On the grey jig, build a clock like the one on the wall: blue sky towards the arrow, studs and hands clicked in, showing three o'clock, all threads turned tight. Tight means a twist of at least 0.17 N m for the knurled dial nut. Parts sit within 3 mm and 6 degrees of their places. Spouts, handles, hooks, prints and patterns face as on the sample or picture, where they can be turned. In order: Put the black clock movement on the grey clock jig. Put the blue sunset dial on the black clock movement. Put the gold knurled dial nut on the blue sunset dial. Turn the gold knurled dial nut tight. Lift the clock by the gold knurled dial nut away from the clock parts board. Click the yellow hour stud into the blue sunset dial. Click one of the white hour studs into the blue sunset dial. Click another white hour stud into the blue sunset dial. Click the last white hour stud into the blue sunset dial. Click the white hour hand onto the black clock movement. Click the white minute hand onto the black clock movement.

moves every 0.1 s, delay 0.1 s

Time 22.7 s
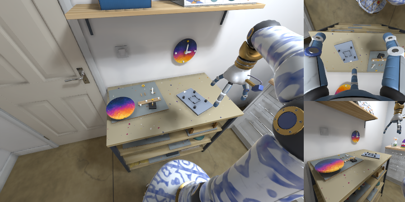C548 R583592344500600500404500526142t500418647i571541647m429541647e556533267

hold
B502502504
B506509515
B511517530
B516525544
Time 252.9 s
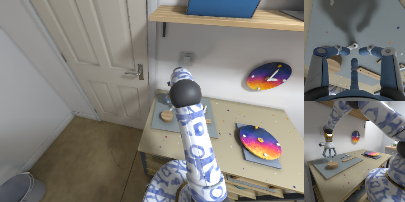C548 R540656387500600500599500489024t500480633i518510632m483510632e526562313

hold
hold
hold
R501509500
R501518499
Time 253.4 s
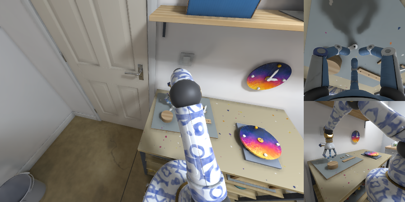C548 R540657387500600500599500489024t500480633i518510632m483510632e526563314

R501520499
R501518500t500504500i498499500m502499500
R500513500t500506500i496498500m504497500
R500507500
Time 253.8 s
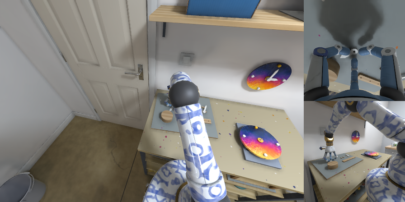C548 R540665387500600500599500489022t500482633i517510632m483510632e526566316

Rt500504500i496498500m504497500
Rt500499500i496498501m500500499
Ri496498500m500500499
Rt500503498i497499498m504497497
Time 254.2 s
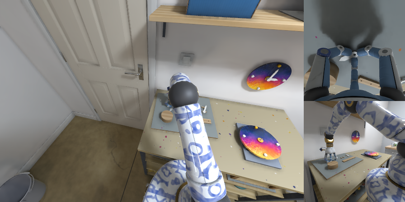C548 R540666387500600500599500489016t500484633i513507633m485509633e526566316

Rt500505497i497498496m506496497
Ri497498497
R500499500500499500500t500505497m507496497
R502491499t500506497i496498498m507495496
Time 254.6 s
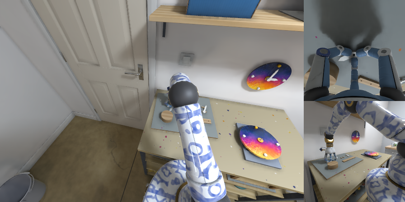C548 R540666387500600500599500489014t500484633i512506631m486509633e526566316

R506483496500497500500t500506496i495498497m508494494
R518482489500491500500t500506496i494497496
R530486483500486500500t500507496m508493494
R537490479499484500500i493497496m509492493
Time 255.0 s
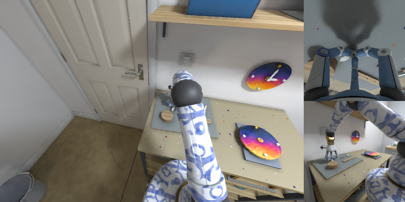C548 R546660383500600501600500499013t500485633i511506631m487509633e531559312

R537492478499483501500t500508495i492496495m510492492
R537493478499482500500m510491492
R538494478499482500500t500509494i491496494m511491491
R538494478500482500500m512490490
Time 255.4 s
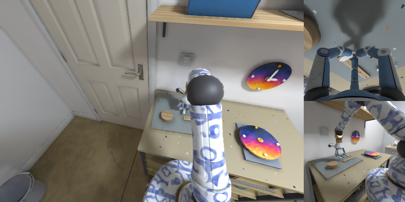C548 R563657373500600500597500526013t500485633i511506632m487509633e540553307

R538494478500482500500t500510493i490495493
R537494477499482500500i489495493m513490489
R537494478499483500500t500511492i489494492m514489488
R538494478500483500500
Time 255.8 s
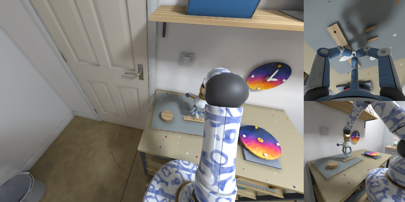C548 R579654363499600500586500551013t500485633i511506632m487509633e550548301

R538494478500482500500t500512492i488494491m515488487
R537494479499482499500t500513491i487493490m516488486
R537494478499482499500
R537494478500482500500
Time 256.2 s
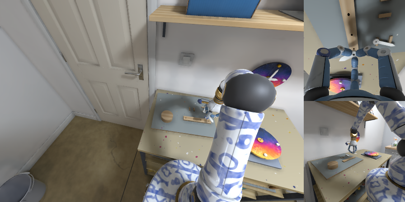C548 R596652354500600500569500573013t500485633i511506632m487509633e558546296

R538494478500483500500
R538494478500483500500
R537494478500482500500
R537494478499482500500e515502495
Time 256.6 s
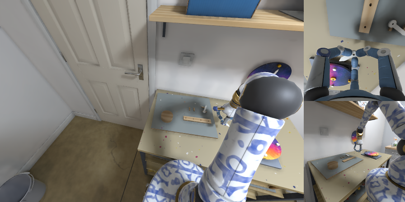C548 R613649344499600501547500588013t500485633i511506632m487509633e567545292

R537494479499482500500i487494491
R537495479500482500500
R538494478500482499500
R538494477500483499500
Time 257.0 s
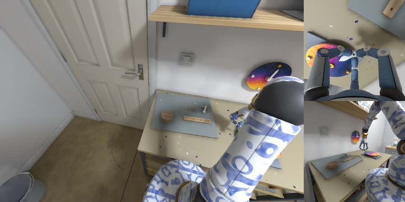C548 R629646334499600500520500598013t500485633i511506632m487509633e575546289

R537495478500483500500m516487485
R537495479500482500500
R536496479500483500500
R531499481500485500500
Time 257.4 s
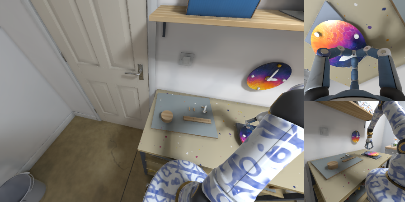C548 R646644324499600500493500600013t500485633i511506632m487509633e584550285

R526503484500487499500
R516508491500492499500
R505511497
hold
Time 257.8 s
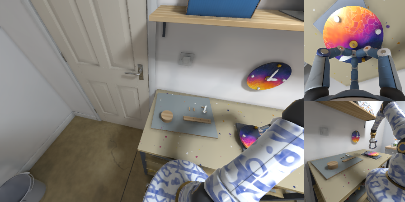C548 R655646318499600500478500597013t500485633i511506632m487509633e590553284

Ri488495492
R500500500
hold
hold
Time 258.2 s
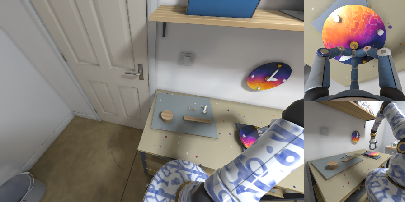C548 R655647318499600500478500598013t500485633i511507632m487509633e590553284

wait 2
R500501500
R499503500
R499505500499501500500
R499506500498501501500
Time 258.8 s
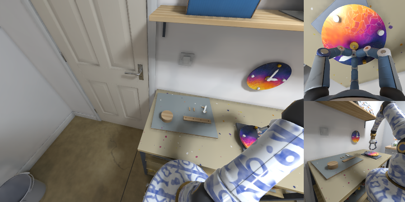C548 R655648318499600500479500598013t500485633i511507632m487509633e590553285

R499506500m516486484
R499505499499500500500
R499505499
R500505500499501500500
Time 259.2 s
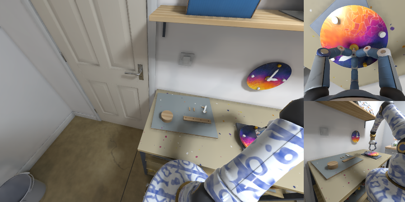C548 R655651318499600498479502598013t500485633i511506632m486509633e591554286

R500505500
R499505500
R499505500
R500503500t500513490i489495493
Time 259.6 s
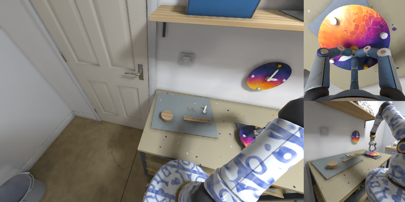C548 R655653318499600497480503598013t500485633i511506632m486509633e591555287

R500502500
R500502500
hold
R500501500
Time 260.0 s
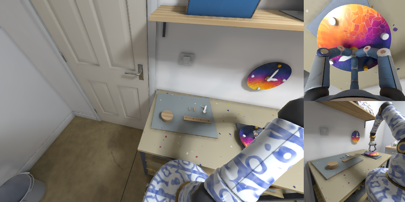C548 R655654318499600497480503598013t500485633i511506632m486509633e591555287

R500501500
R500502500
hold
hold
